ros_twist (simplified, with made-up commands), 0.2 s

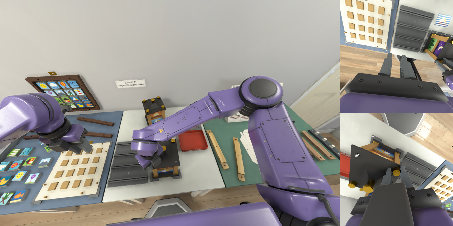R 310 46 183, 0 0 -100, -59 81 0, 26. L 350 290 302, 0 0 -100, 1 -100 0, 26. Base. Camera 129 -9 705, 67 -8 -74, -11 -99 0

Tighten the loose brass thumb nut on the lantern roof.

right_twist: {linear: {x: 0.001, y: 0.002, z: -0.002}, angular: {x: -0.01, y: 0.00, z: 1.98}}
right_gripper: {position: 0.026}
left_twist: {linear: {x: 0.000, y: 0.000, z: 0.000}, angular: {x: 0.00, y: 0.00, z: 0.00}}
left_gripper: {position: 0.026}
cmd_vel: {linear: {x: 0.000, y: 0.000}, angular: {z: 0.00}}
